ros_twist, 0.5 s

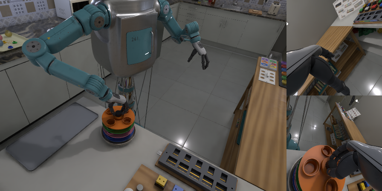R 309 -309 1000, -1 0 -100, 40 92 -1, 26, tips 13 26 124, 25 67 125, 6 69 125. L 360 282 1113, 0 0 -100, -100 0 0, 96, tips 15 12 123, 21 -106 124, 4 -106 125. Base. Camera 842 -706 1632, -54 58 -61, 69 72 8

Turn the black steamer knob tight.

right_twist: {linear: {x: 0.000, y: 0.000, z: 0.000}, angular: {x: 0.00, y: 0.00, z: 0.00}}
right_gripper: {position: 0.038}
right_thumb: {thumb_x: -0.007, thumb_y: -0.030, thumb_z: 0.004}
right_index: {index_x: 0.002, index_y: 0.022, index_z: 0.002}
right_middle: {middle_x: 0.001, middle_y: 0.020, middle_z: 0.003}
left_twist: {linear: {x: 0.000, y: 0.000, z: 0.000}, angular: {x: 0.00, y: 0.00, z: 0.00}}
left_gripper: {position: 0.096}
left_thumb: {thumb_x: 0.000, thumb_y: 0.000, thumb_z: 0.000}
left_index: {index_x: 0.000, index_y: 0.000, index_z: 0.000}
left_middle: {middle_x: 0.000, middle_y: 0.000, middle_z: 0.000}
cmd_vel: {linear: {x: 0.000, y: 0.000}, angular: {z: 0.000}}
